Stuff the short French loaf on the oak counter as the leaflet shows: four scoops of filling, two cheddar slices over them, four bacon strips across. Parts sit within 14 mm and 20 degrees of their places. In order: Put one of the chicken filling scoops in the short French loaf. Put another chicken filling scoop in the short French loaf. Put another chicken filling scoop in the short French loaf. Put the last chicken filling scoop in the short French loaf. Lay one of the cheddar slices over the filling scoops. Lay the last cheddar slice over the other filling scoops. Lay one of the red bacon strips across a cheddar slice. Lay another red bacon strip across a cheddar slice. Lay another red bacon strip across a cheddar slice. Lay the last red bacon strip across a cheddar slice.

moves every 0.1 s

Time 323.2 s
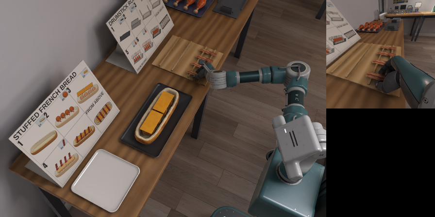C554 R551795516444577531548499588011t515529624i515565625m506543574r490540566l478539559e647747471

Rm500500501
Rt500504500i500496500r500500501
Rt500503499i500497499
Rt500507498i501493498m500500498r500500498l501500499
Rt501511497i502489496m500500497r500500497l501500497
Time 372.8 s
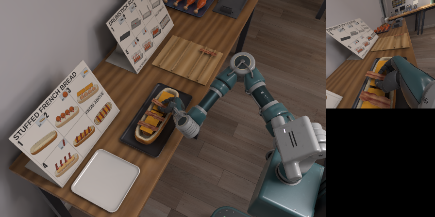C554 R508783459429557540549500587009t516531624i516564625m507545563r490543556l478541551e586730466

Rt500498500i501502500
Rt500497500i500502500
Rt500495500i500504500m500500502r500499501l500499501
Ri499504500m500499506r500497503l501499504
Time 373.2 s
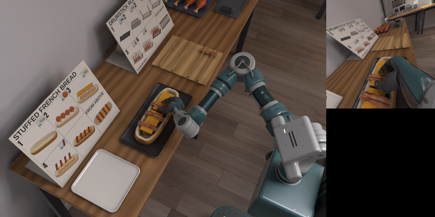C554 R508783459429557540549500587014t515527624i516567625m507545563r490542556l478541551e586730466

Rt500497500r500498506l500499503
Rm500500506l501499506
Rt500499500m500500506
Rr500500502l501499504
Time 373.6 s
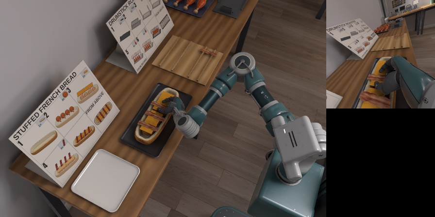C554 R508783459429557540549500587017t515525624i516570625m507544571r490540562l478540557e586730466

Rr500500502l500500502
Rr500500502
Rr500500502
R500498499t500498500i499501500r500500502
R501493499
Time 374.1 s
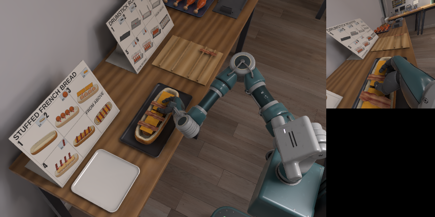C554 R507782459429557540549500587019t515523624i515570625m507544574r490540565l478539559e586730466

R503486501
R509480510500500499500i500501500
R517477521
R525481532499500498500
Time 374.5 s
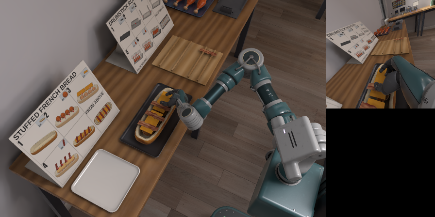C554 R512774465429558540549500587020t515522624i515571625m507544574r490540566l478539559e594727468

R531487539498500497500
R534493543498499497500
R534496544499499497500e561506509
R534499543499499497500e557509504
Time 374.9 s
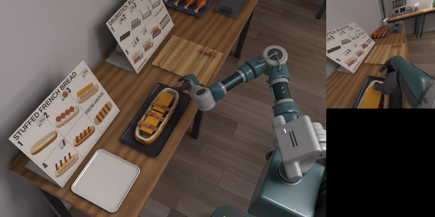C554 R525772481431562538548500588020t515522624i515571625m507544574r490540566l478539559e618728473

R533499542499500497500e554512501
R534499543498500497500
R534498544498499497500
R534498544499499497500
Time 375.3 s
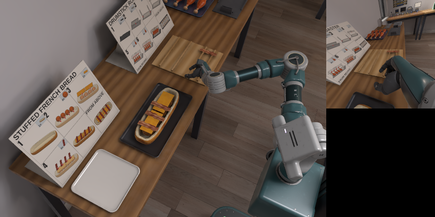C554 R541772502434567535547500588020t515522624i515571625m507544574r490540566l478539559e639734472

R534498543499500497500
R534499543499500497500
R534499543499499497500
R534499544499499497500
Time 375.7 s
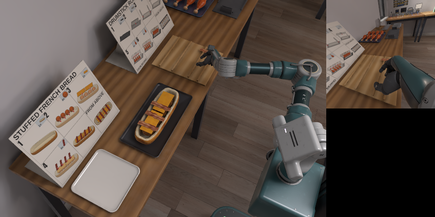C554 R556772520437571533546500589020t515522624i515571625m507544574r490540566l478539559e654741468

R534500544499500497500
R534502544499500497500
R533505543499500497500
R532511541499500497500
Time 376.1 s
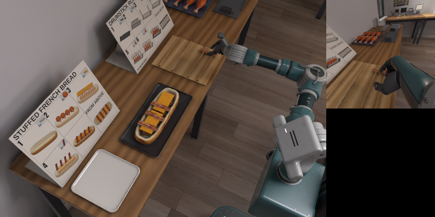C554 R570774539440574531546500589020t515522624i515571625m507544574r490540566l478539559e661745465

R530516538499500497500e505505496
R524519530499500498500e503504497
R517518520500500499500e501503499
R509513509500500499500e500501500
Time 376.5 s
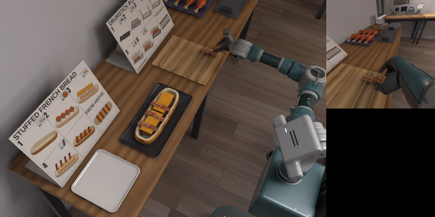C554 R579782550442576529545500589020t515522624i515571625m507544574r490540566l478539559e663747464

R504507503
R501502500
hold
hold
R496502500
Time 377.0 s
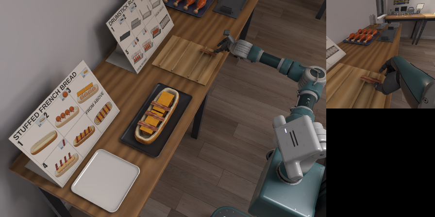C554 R580784551443577529545500589020t515522624i515571625m507544574r490540566l478539559e663747464

R491507503
R484514506500501500500
R481519508500502500500
R484520506
